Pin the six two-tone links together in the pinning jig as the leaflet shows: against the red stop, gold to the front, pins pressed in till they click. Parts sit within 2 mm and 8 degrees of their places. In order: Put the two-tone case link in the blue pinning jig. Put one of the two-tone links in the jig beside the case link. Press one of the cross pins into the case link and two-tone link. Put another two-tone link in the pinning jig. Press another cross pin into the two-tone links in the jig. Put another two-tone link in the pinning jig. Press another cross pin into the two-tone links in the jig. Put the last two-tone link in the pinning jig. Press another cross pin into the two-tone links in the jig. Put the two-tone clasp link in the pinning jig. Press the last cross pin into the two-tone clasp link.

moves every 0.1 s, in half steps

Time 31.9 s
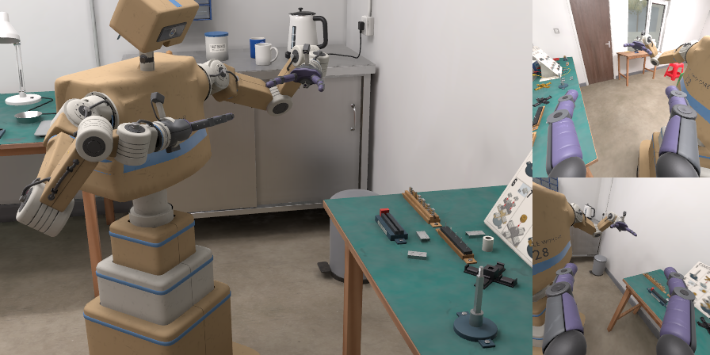C521 R461606617550507586584473453126t500426646i500574647e383636570 L519608711467507406406498533126t500575646i500426647e507639804

R499498501 L497498500
B502499502
B506495508
R497498500 B513491516
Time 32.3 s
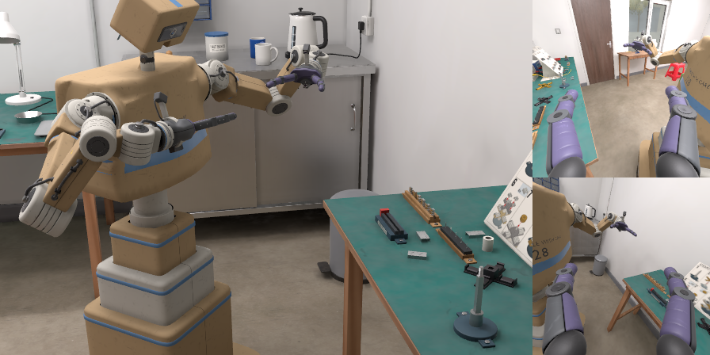C521 R462606617549507587585473454126t500426646i500574647e385636569 L519608711468507406405498532126t500575646i500426647e506639804

B520486524
B527482531
B532478538
L497496500 B537475544
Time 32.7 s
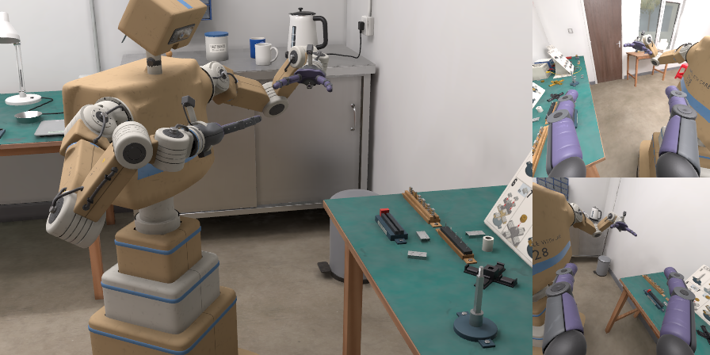C521 R478606609540507591589473463126t500426646i500574647e403636556 L525608708478507403403498522126t500575646i500426647e503639800

B542472550
B547469555
B551467560
B551467560
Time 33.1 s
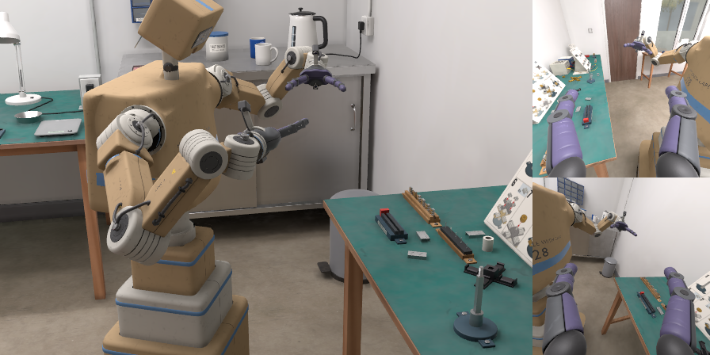C521 R503606599525507597594473478126t500426646i500574647e436636536 L533608705494507400400498506126t500575646i500426647e497639793

B553465563
B554465563
B553466562
B550467559
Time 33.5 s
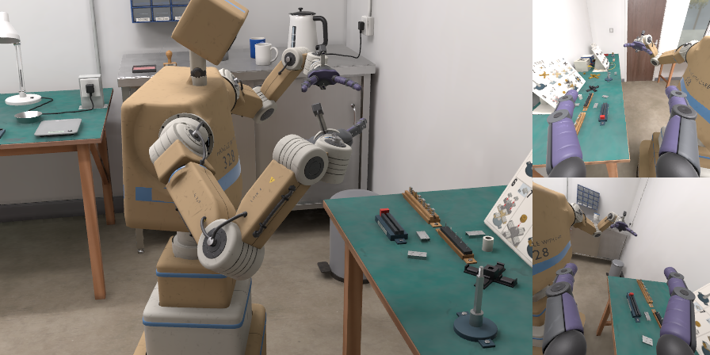C521 R534606594507507600596473495126t500426646i500574647e479636519 L544608704512507401401498488126t500575646i500426647e492639783

B548469556
B544472551
B540473548
B534476541
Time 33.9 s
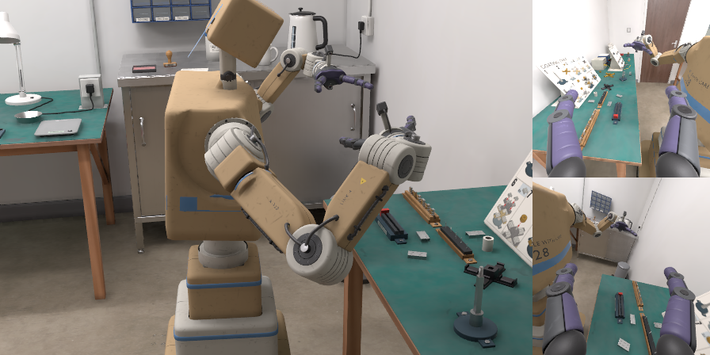C521 R556606594494507600596473508126t500426646i500574647e517636511 L551608704525507403403498475126t500575646i500426647e489639774

B528481534
B522485526
B516489519
B509494511
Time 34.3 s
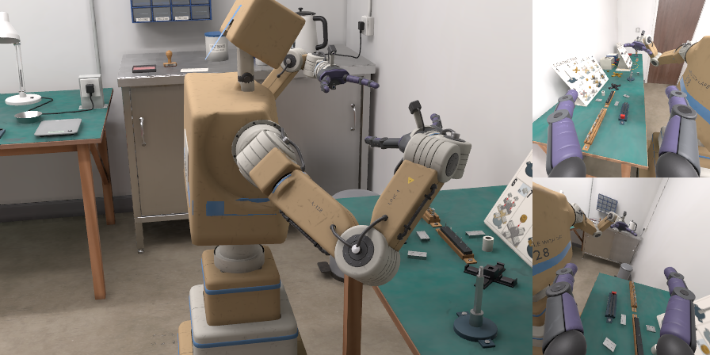C521 R570606595485507599595473516126t500426646i500574647e537636510 L556608704533507406406498467126t500575646i500426647e488639770

L496498501
hold
hold
hold
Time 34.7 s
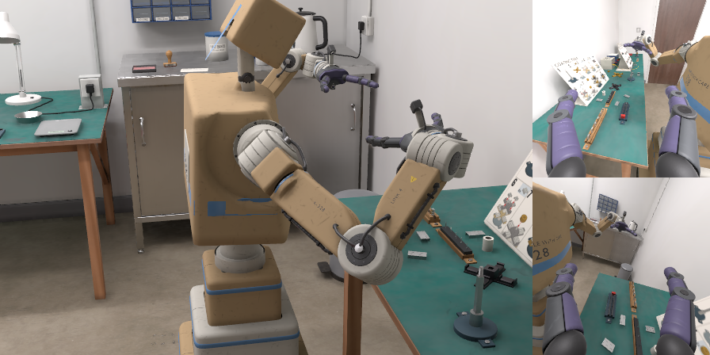C521 R570606595485507599595473517126t500426646i500574647e539636510 L556608705533507406406498466126t500575646i500426647e488639769

hold
hold
hold
hold
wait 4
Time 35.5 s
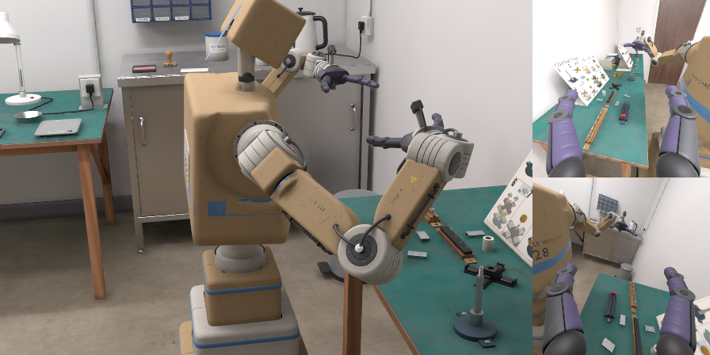C521 R570606595485507599595473516126t500426646i500574647e539636510 L556608705533507406406498466126t500575646i500426647e488639769

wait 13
R499498501500498494500t500504500i500496500 L500498497500502492500t500496500i500505500
R501498504500498489500t500512500i500488500 L503498494500506483500t500488500i500512500
R507498507502496484500 L507498490501508477500t500488500i500512500
R510498510502496482500t500510499i500490499 L512498486501510475500t500490500i500511500
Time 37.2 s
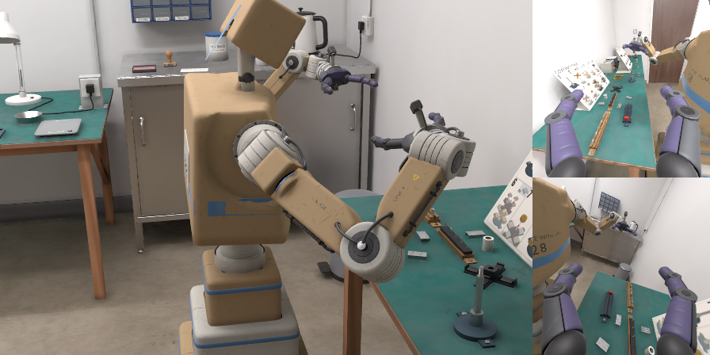C521 R571606596484508598593467518111t500436646i500563647e540635510 L557608704531504405405508470111t500564646i500436647e490639769

R512500516501494477500t500507500i500490500 L517500481502510470500t500493500i500511500
R515502519501494475500t500506500i500489500 L523502478502510465500t500495500i500511500
R519504523499492470500t500505500i500488500 L527504474504512460500t500495500i500511500
R522506526499492467500t500506500i500489500e528464512 L530506471505514456500t500494500i500511499
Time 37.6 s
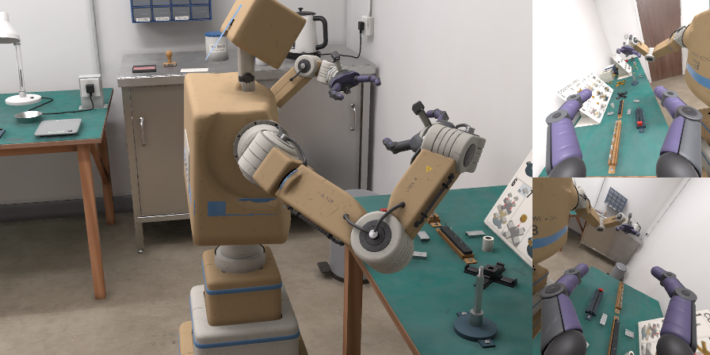C521 R574607599481510598586453521094t500443646i500553647e545631513 L561609700524499403407528477093t500557646i500447647e496639767

R526510527497490465500t500507500i500489495e528456515 L535510467508514454500t500493500i500511494
R528516529497490462500t500508500i500488490e532456519 L538514464508514451500t500492500i500512490
R529520533494490459500t500508500i500487485e536454526 L540518461511516448500t500492499i500513485
R532524536491488456500t500508496i500489488e536446532 L543524459513516444500t500492496i500511489
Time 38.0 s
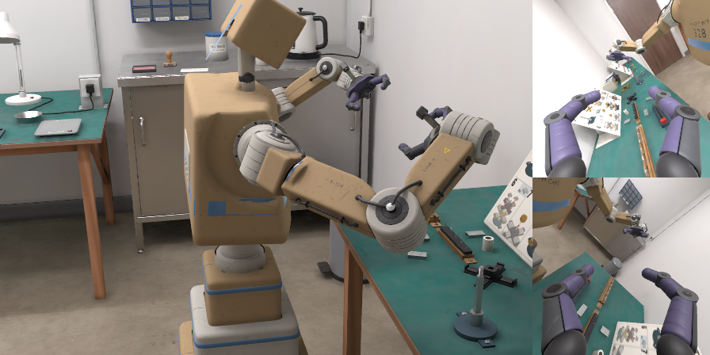C521 R580610606477518596568433529069t500452646i500538640e552622517 L569612693512498401420559489069t500549646i500463640e509634764

R533528535490486454500t500508493i500490493e535442536 L543528459515516441500t500492493i500510493
R533534538488484450500t500508490i500490497e532438539 L545534457518518438500t500492490i500510498
R533540538486484447500t500512487i500487499e530438540 L545538457521520438500t500488487i500513499
R532544536484482446500t500510491i500488500 L543544456524522435500t500490491i500512500
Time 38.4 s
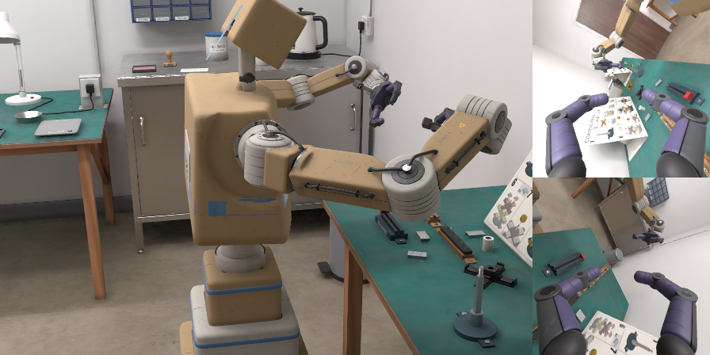C521 R589619615475536590533416543042t500465636i500523630e558609525 L580620683497508400457590509041t500535636i500477631e524622758

R530550535483480444500t500508494i500495500 L542550457527524433500t500492495i500505500
R530554535480480444500t500505498i500496500 L542552460528526431500t500494498i500504500
R528558532479478443500t500505500 L539556463530528430500t500495499
R525560529477476444500t500505500 L535558464531530431500t500495500
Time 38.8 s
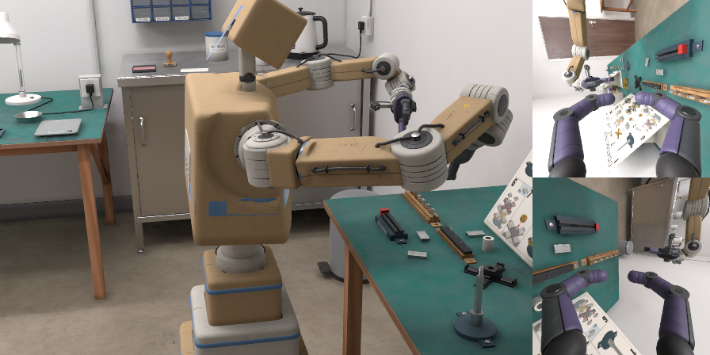C521 R596632621479556580491418556026t500474630i500516631e563601535 L589632674487530406509595529025t500526630i500484631e537605744

R522562529476476446500t500507500 L532562467533532430500t500493500
R521564527474476444500t500506500i500499500 L529566470536534430500
R516564523474476447500t500505500 L525566474535534436500t500495500
R514566520473474448500t500504500 L520566475535536436500t500496500
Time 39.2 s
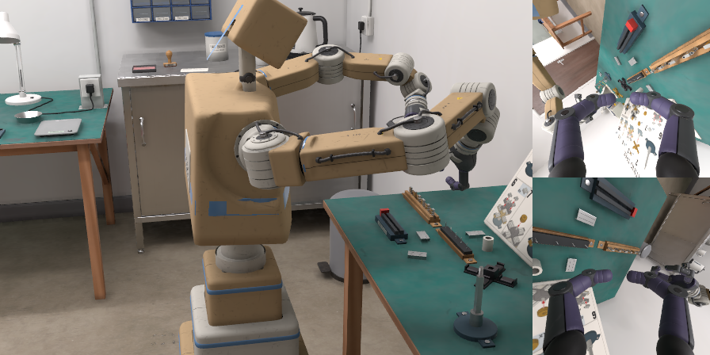C521 R602646626491575565451440563017t500481630i500515630e566597544 L596646669486558419559570540017t500519630i500485631e543596731

R512564516473476451500t500501500 L516564479535538441500t500496500
R508560514473476454500t500501499i500496499 L510562482535536447500t500499499i500503499
R505558511474478458500t500502500i500500501 L509558486535534450500t500498500i500501500
R503552509475480463500t500502499i500497499 L504554490532532455500t500499499i500503499
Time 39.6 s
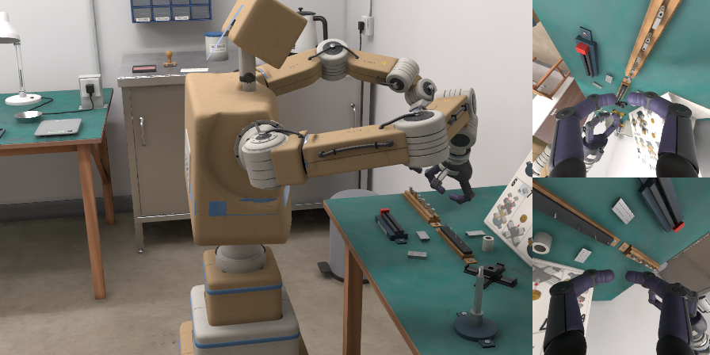C521 R605660629508587549425472560013t500483630i500513630e567597550 L600660666495579439590530531013t500516630i500487630e544592723

R500546506478484468500t500502500i500502500 L502546493531528463500t500499500i500499500
R500540503479486473500 L499540496526524469500
R499536501485490478500e504504524 L497534497520520478500
R499528501490494487500e502502517 L499528499513512485500
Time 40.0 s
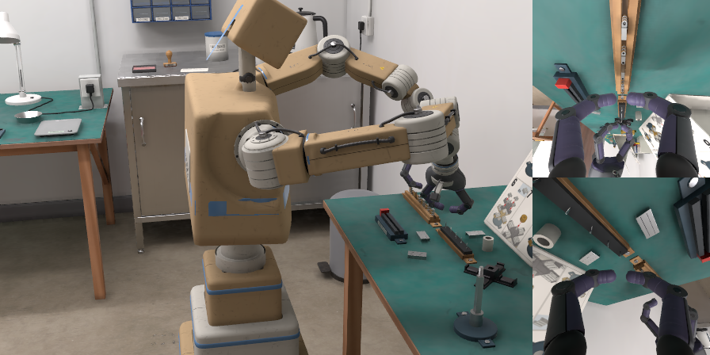C521 R606670629520590538416496554013t500485630i500514630e568597555 L601669665504589454599504517012t500515630i500486630e545589719

R497518500496496493500 L499518499507506490500
R497510500 L497510500
hold
hold
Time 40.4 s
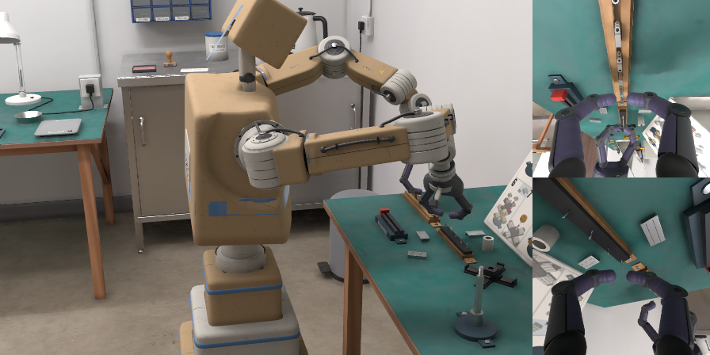C521 R606673629523590537415500552013t500485630i500515630e568598555 L601673665506590457599500514013t500515630i500486630e545590718

L497498500
hold
R497498500
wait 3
R497496500 L494496500
R494494500
hold
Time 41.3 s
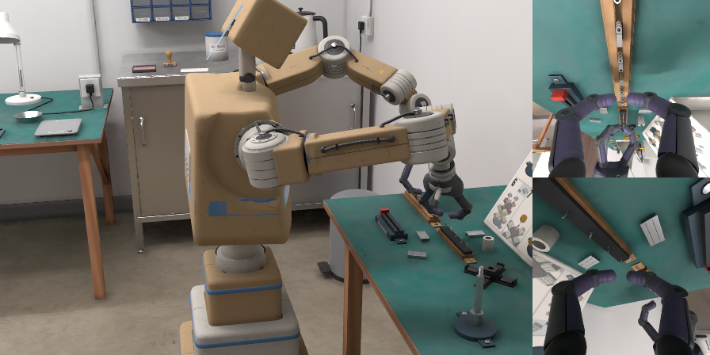C521 R606673629522590537415500553013t500485630i500515630e568598555 L601673665506590457599500514013t500515630i500486630e545590718

R497496500 L496496501
hold
hold
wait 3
L499504499
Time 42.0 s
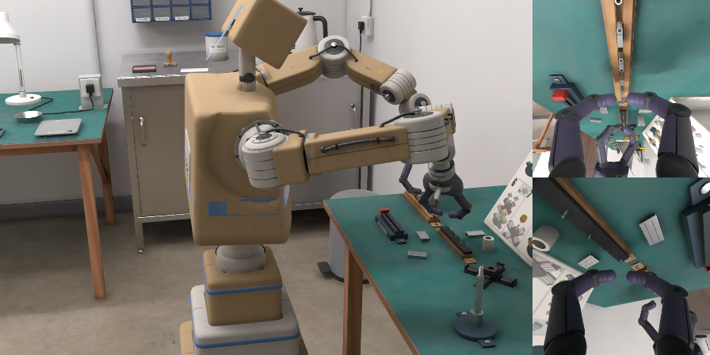C521 R606672630522590537415500553013t500485630i500515630e568598555 L601672665506590457599500514013t500515630i500486630e545590719

L500510500
L499516501
L499520501
L497520500
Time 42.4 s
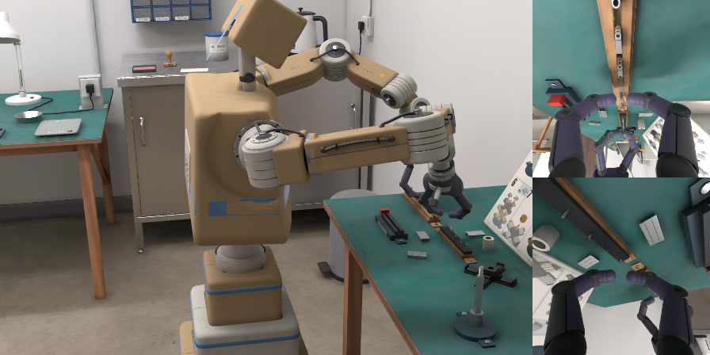C521 R606672630522590537415500553013t500485630i500515630e568598555 L601675665506590457599500514013t500515630i500486630e546592718

L497516500
L497510500
L499504501
hold
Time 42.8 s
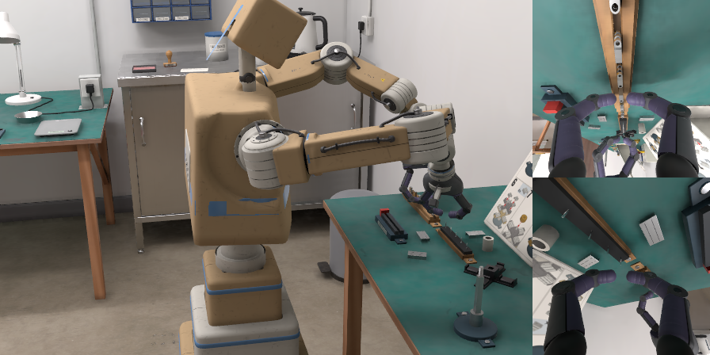C521 R606672630522590537415500553013t500485630i500515630e568598555 L601679665506590457599500514013t500515630i500486630e546594718

L497498500
hold
hold
Lt500495500i500505500
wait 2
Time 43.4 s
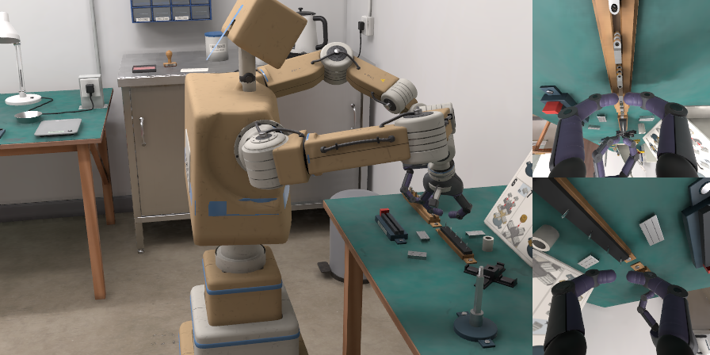C521 R606672630522590537415500553013t500485630i500515630e568598555 L601679665506590457599500514005t500511630i500490630e546594718

Lt500497500i500505500
Lt500497500i500505500
Lt500500499i500503498
Lt500495496i500510493
Lt500491493i500516488
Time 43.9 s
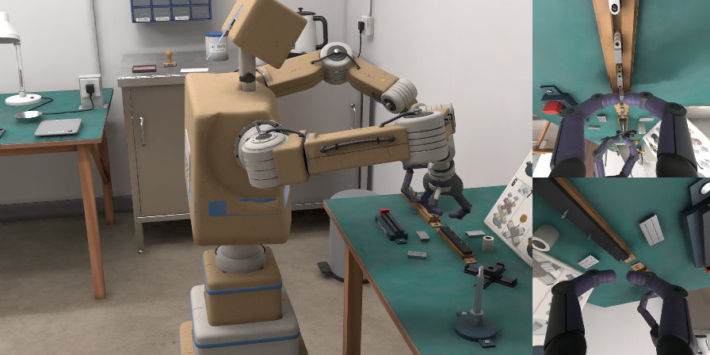C521 R606672630522590537415500553013t500485630i500515630e568598555 L601679665506590457599500514001t500510629i500492630e546594718

L497494500t500489492i500517488
L497488500t500489493i500518488
L499478501
L497468500
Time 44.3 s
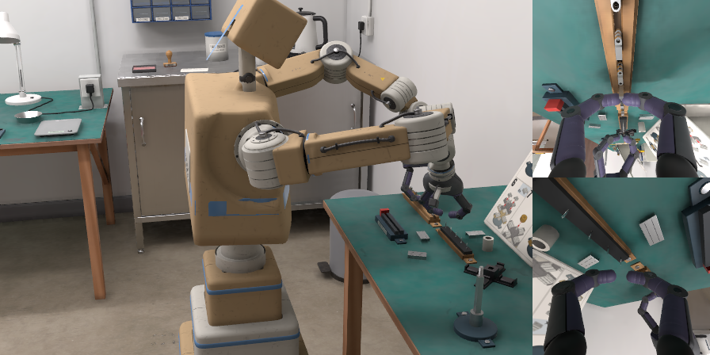C521 R606672630522590537415500553013t500485630i500515630e568598555 L601677665506590457599500514000t500509629i500492630e546593718

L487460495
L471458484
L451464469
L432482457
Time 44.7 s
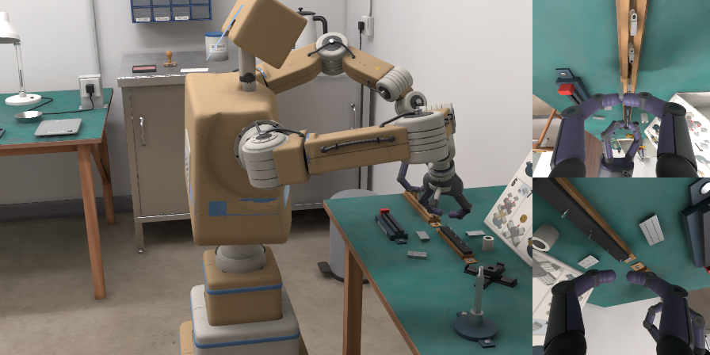C521 R606672630522590537415500553013t500485630i500515630e568598555 L596670662507590457599499514000t500509629i500492630e543587721

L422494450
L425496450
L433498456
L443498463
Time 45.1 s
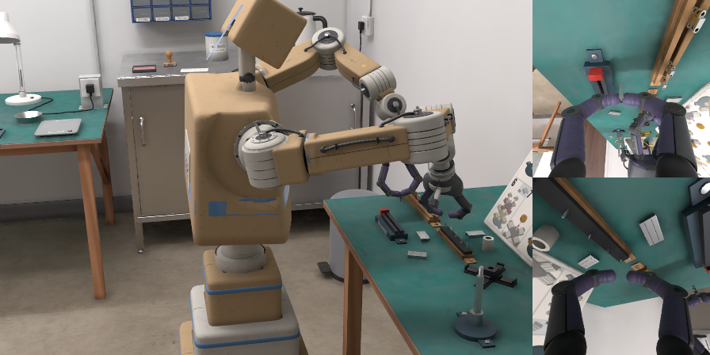C521 R606672629522590537415500553013t500485630i500515630e568598555 L581669652507590457599499514000t500509629i500492630e542584722

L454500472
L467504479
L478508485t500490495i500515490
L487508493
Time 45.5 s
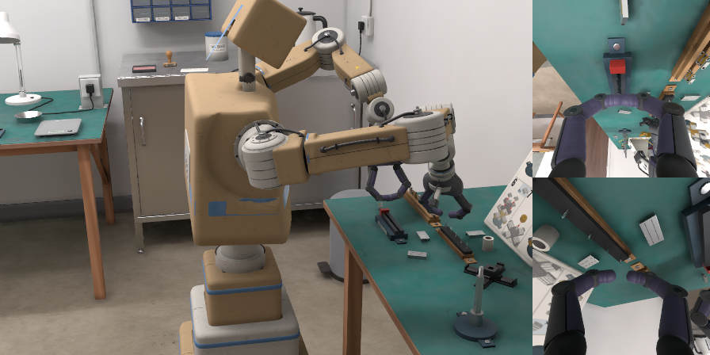C521 R606672629522590537415500553013t500485630i500515630e568598555 L574670647507590457599499514000t500507627i500496628e542585722

L496504498
Li500516489
Lt500490494
Rt500497500i500503500 Lt500491494i500516489
R496494504499490501500t500492500i500507500 L497494506t500494495i500512492
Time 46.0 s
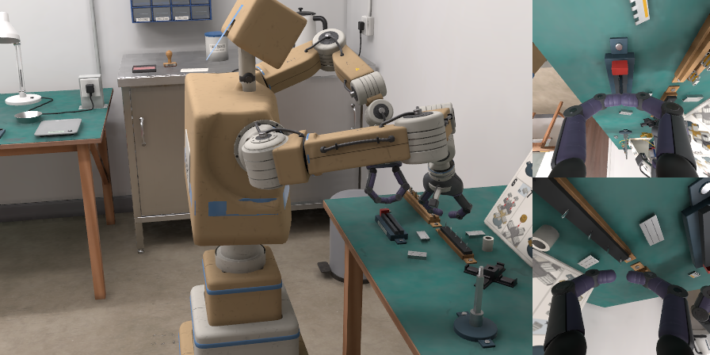C521 R606672630522590537415500553013t500485630i500515630e568598555 L574671647506590457599500514000t500506628i500495629e543585721

R490490510494476503500 L495490513500498500500t500502499i500501498
R483490519493464504500 L495482527500494500500t500510501i500490501
R475492532493456504500t500499500 L492478541500490500500t500511502i500487502
R465496547494448503500 L493476556501488501500t500508502
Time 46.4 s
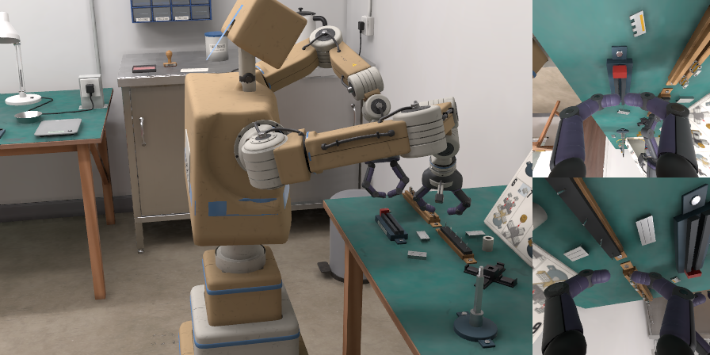C521 R603671633511592537405499531027t500477630i500521630e568596561 L573669652508590457598500518008t500514629i500489629e540583727

R456496558496444501500 L496476573503486500500t500503501i500494502
R447496570499440501500 L499482592503484500500i500499501
R439496578499440501500 L503488605501480501500t500499500e457496568
R434498582501442501500 L506496610503480503500i500501500e455500565
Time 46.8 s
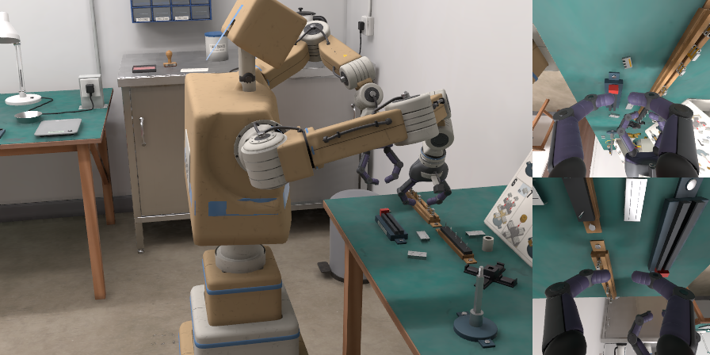C521 R592671648494593536401498489027t500478630i500521630e567594576 L574665671513591460595500530017t500517630i500484631e532581740

R437498582503446500500 L507498609503480503500i500501500e455504560
R442500575506452500500 L508498603503480500500t500499500e456508553
R448502567507460499500 L506496594503482500500i500501500e461506543
R461514546504476499500 L504498574503486500500t500499500i500501500
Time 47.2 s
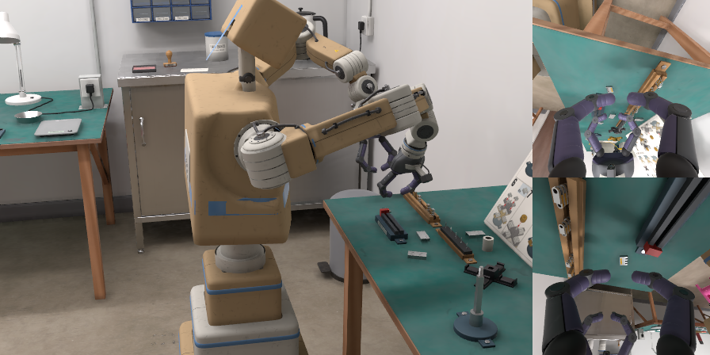C521 R580672664482592534411499455027t500478630i500521630e562595593 L576665693518591463590500543015t500516630i500485631e522582752

R477530525501490499500 L504498557503488500500
R488532511 L503498544503492500500e487514518
R494526503 L502496531501494501500e493518515
R497516497 L500498520501496501500
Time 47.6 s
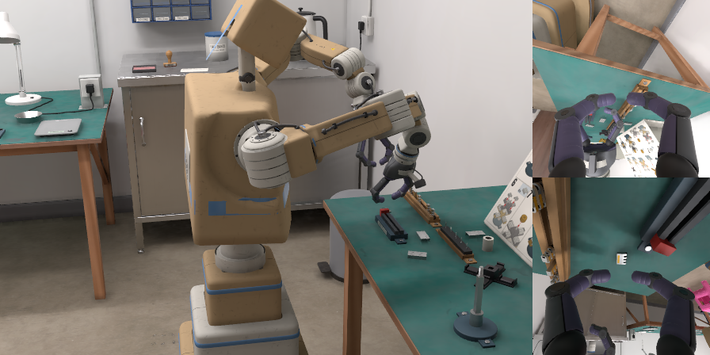C521 R577677668480592534413499450027t500478630i500521630e561599597 L577665703520591465587500548014t500515630i500485631e518585757

R497510497 L498498510
R499502496
L499496499
hold
hold
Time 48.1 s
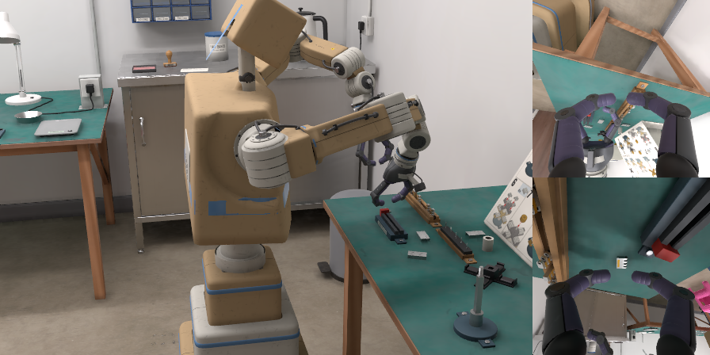C521 R577680668480592534413500451027t500478630i500521630e561600597 L577665705520592465587500550013t500515630i500485631e517585758

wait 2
R496498496
L499496496
R497498494
hold
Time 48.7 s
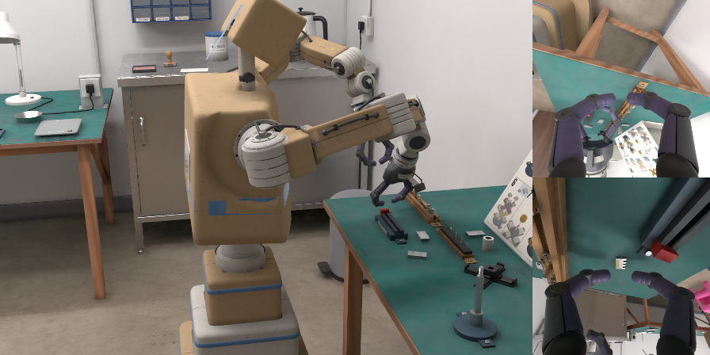C521 R577680668481592534413500451027t500478630i500521630e561600597 L577665705520592465587500550013t500515630i500485631e518585758

hold
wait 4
R497504497
R499510499
R499516499
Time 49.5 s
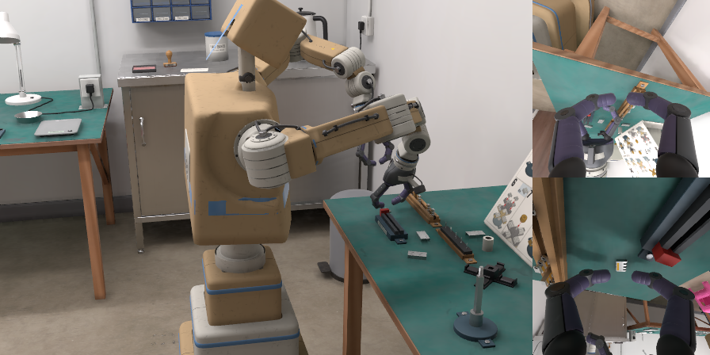C521 R577681668480592534413500451027t500478630i500521630e561601597 L577665705520592465587500550013t500515630i500485631e518585758

R497518497
R496514496
R497508497
R497504497
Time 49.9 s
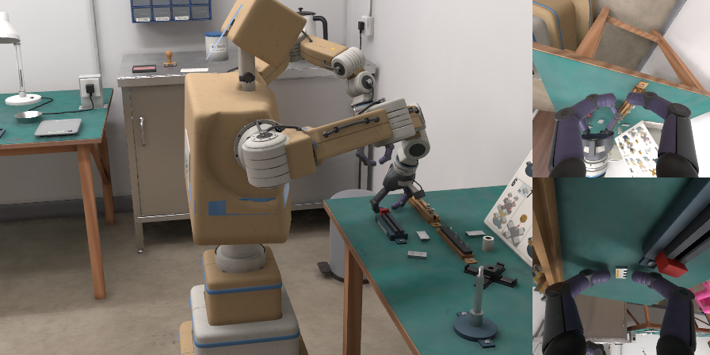C521 R577685668480592534413500451027t500478630i500521630e561603597 L577665705520592465587500550013t500515630i500485631e518585758

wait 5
R497498497
hold
hold
R497498497
hold
hold
R497498497
hold
hold
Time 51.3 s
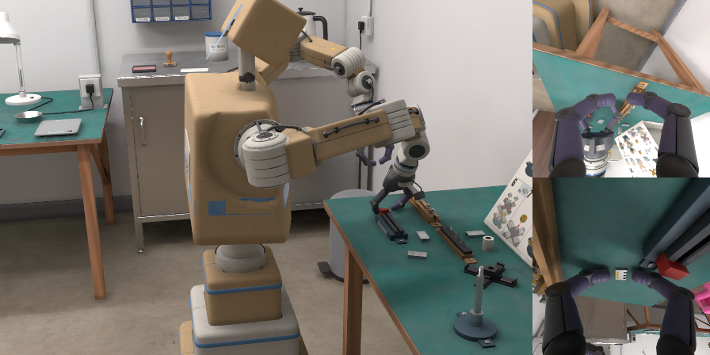C521 R577685668481592534413500451027t500478630i500521630e561603597 L577665705520592465587500550013t500515630i500485631e518585758

hold
Rt500506500i500495500
hold
hold
Rt500503500i500495500
